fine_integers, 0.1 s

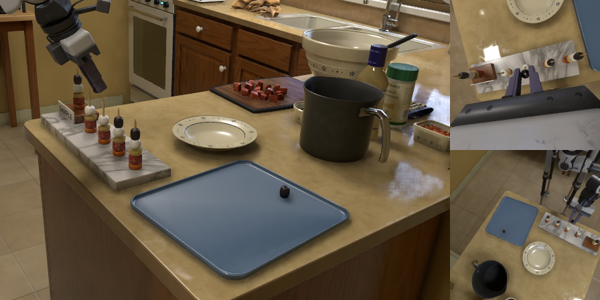R 659 146 152, 47 -6 -88, -13 -99 0, 17. Camera 142 -720 466, 66 63 -41, 71 -70 7
65935,14577,15206,30105,-1957,7534,1655

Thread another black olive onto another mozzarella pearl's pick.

65814,14892,15220,30140,-1955,7559,1390
